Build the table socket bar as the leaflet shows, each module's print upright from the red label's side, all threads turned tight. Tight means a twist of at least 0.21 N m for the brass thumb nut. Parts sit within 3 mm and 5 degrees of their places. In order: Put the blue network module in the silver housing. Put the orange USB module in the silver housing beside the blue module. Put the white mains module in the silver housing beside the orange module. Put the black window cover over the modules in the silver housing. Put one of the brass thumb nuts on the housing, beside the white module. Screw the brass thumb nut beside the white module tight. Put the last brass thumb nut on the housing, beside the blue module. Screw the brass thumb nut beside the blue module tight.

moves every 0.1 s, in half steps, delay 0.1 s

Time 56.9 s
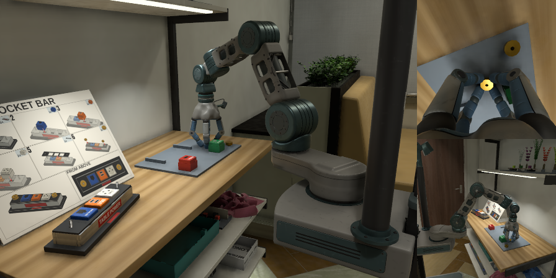C515 R495590571500600500497500400022t500480657i521500656m500521657r479500657e536495520

R500486500t500510495i486500493m500484492r515500492
R500464500t500511494i484500492m500483491r517500491
R500444500m500482491r518500491
R500432500t500512494i483500491m500481490r518500490
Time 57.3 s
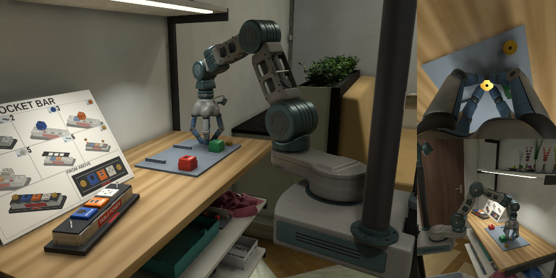C515 R495585571500600500497500400021t500481656i520500656m500521656r481500656e536495519

R500444500i481500490m500480489r519500490
R500472500t500513493i480500489m500479488r520500489
hold
hold
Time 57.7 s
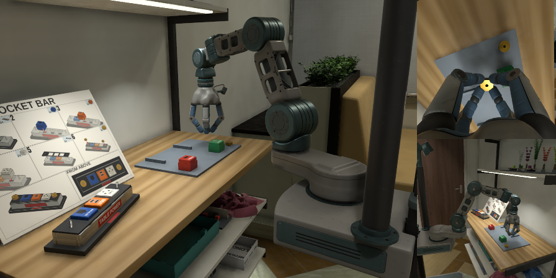C515 R495576571500600500497500400020t500481656i520500656m500520656r481500656e538493516

Ri480500489m500478488r521500488
R493492484500496500500
R478480457500492500500
R462474423501482498500t500514493i479500488m500477487r522500487e492484447
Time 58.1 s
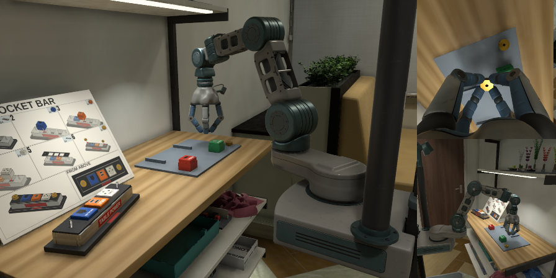C515 R494575569500600500498500400020t500481656i520500656m500520656r481500656e538493516

R449482397501474498500e489484437
R444492385500468500500e491486438
R443496382500462500500r522500488
R442496381500460500500
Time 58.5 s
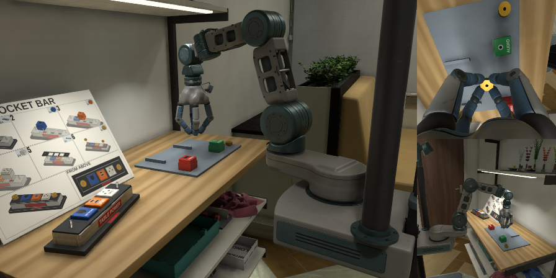C515 R483572547500600501518501402020t500481656i520500656m500520656r481500656e537489504

R442498381498458499500
R442500384498456499500
R442500384497454500500
R442500381497454500500
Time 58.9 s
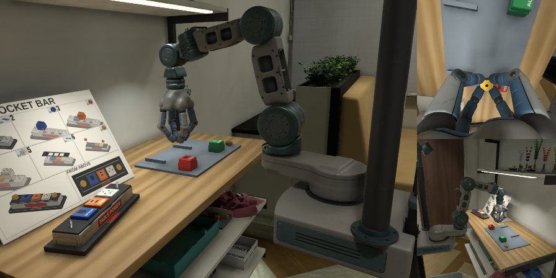C515 R470572522500600501548501412020t500481656i520500655m500520656r481500656e534488493

R442500381500454500500
R442500381500454500500
R442500381499454502500
R442502384499458502500
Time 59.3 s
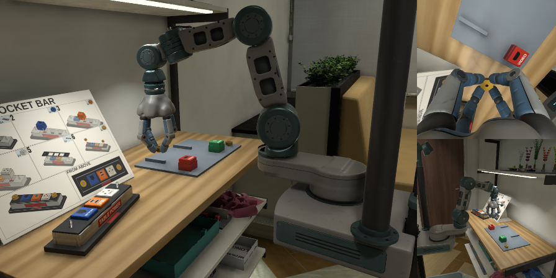C515 R458572497501600501575500434020t500481656i520500655m500520656r481500656e528489485

R442502384500460500500
R442506384498462499500
R444510385497466500500
R451514399499472502500
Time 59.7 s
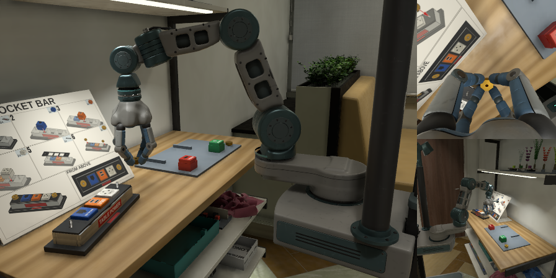C515 R446573472501600500591499458020t500481656i520500655m500520656r481500656e517491476

R460516416499478502500
R474512446499488502500
R489506478
hold
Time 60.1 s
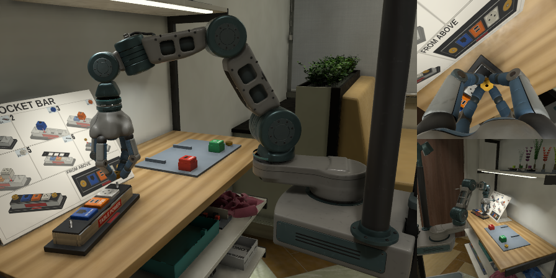C515 R438576457501600500596499470020t500481656i520500655m500520656r481500656e508495468

hold
R499500502500500500500
hold
hold
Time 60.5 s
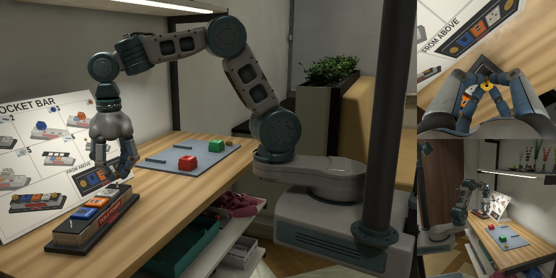C515 R438576457500600500596500470020t500481656i520500655m500520656r481500656e508495468

R500504500500488500500
R500510500500476500500
R500512500500470500500
R500512500502472501500
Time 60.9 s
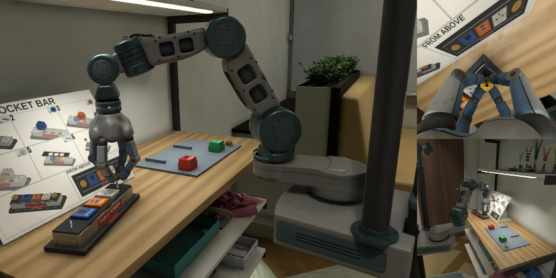C515 R438577457500600500598500481020t500481656i520500655m500520656r481500656e507496468

R500510500502484501500
R500512500
R500514500
R500514500
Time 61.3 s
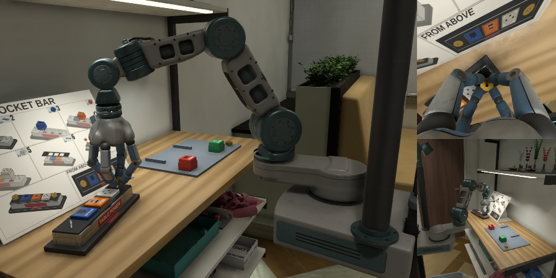C515 R438580457500600501600500491020t500481656i520500655m500520656r481500656e507496468

R500508500
hold
hold
R500504500500548500500
R499504502499598502500
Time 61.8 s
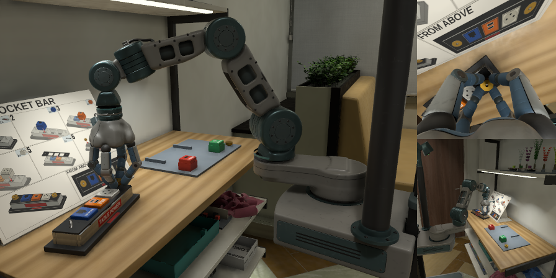C515 R438581457500600501600500491020t500481656i520500655m500520656r481500656e507496468

R500506500499622502500
R500504500500624500500
R500504500500624500500e498496480
R500504500500626500500
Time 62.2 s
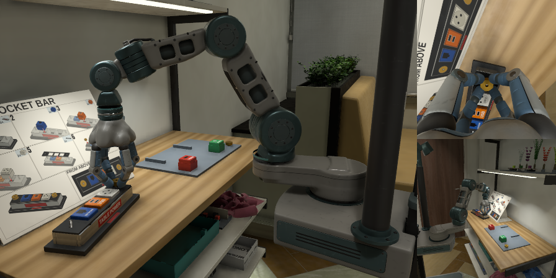C515 R438581457499600500564501424020t500481656i520500655m500520656r481500656e507495466

R500504500500626500500m500476486
R500506500500624500500
R500504500500624500500
R500504500498624499500
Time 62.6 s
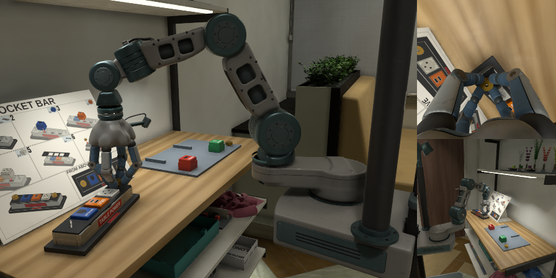C515 R438581457499600500480500402020t500481656i520500655m500520656r481500656e507494463

R498506499498624499500
R498504499500624500500
R498504499500624500500
R498504499500624500500
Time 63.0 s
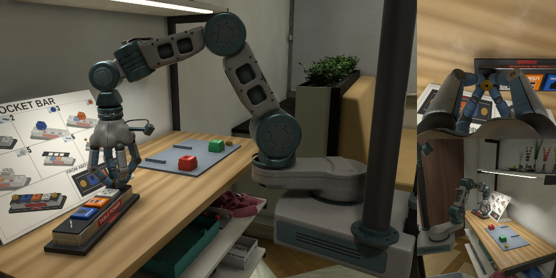C515 R438581457500600500411500454020t500481656i520500655m500520656r481500656e507494460

R498504499500624500500
R497504500500626500500
R497504500500626500500e498502477
R497504500500624500500
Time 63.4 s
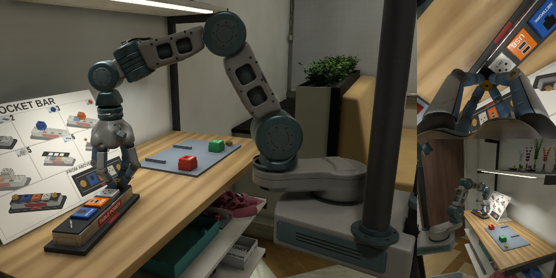C515 R438581457500600500409500541020t500481656i520500655m500520656r481500656e507494457

R497504500500624500500
R497504500499624502500
R497504500500624503500
R499504502502624501500
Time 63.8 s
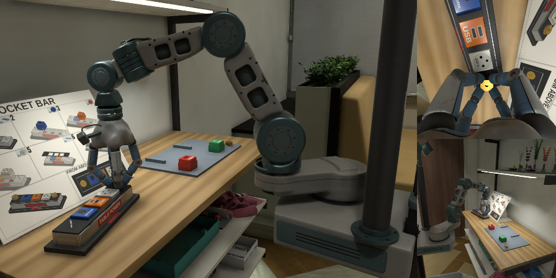C515 R438581457500600500475500597020t500481656i520500655m500520656r481500656e507494453

R499504502500626500500
R499504502500626500500
R499504502500624500500t500513494r523500487
R499504502500616500500
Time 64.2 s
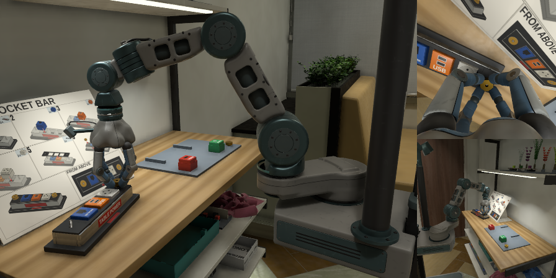C515 R438581457500600500561500579020t500481656i520500655m500520656r481500656e507495450

R499504502500574500500
R499504502500530500500
hold
hold
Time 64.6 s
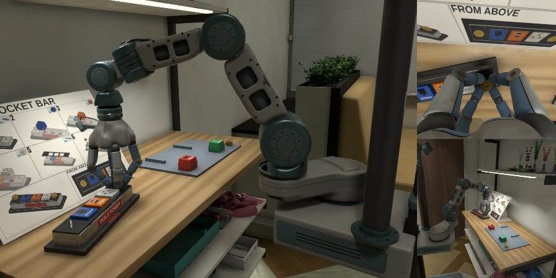C515 R438581457500600500593500536020t500481656i520500655m500520656r481500656e507496449

R499502502t500510495i484500492m500482490r517500491
R499498502t500503498i495500497m500494497r506500497
R499488502t500499500i501500500m500501500r499500500
R500480500502492501500t500497500i503500500m500503500r497500500
R500482500502452501500t500497500i503500500m500503500r497500500
